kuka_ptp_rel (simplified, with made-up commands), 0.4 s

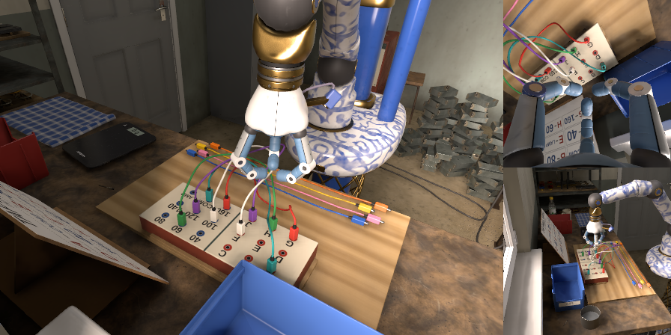R joints -11 34 -3 67 2 79 -17, 597 85 219, 0 0 -100, 91 42 0, 18, tips 0 -17 133, 14 8 133, -15 8 132. Torso joints 576. Base. Camera 968 263 521, -71 -41 -58, -52 85 3

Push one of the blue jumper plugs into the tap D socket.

PTP_REL {A1 4.26, A2 -10.21, A3 4.68, A4 21.82, A5 10.10, A6 -12.38, A7 -7.22}
GRIP(17.7)
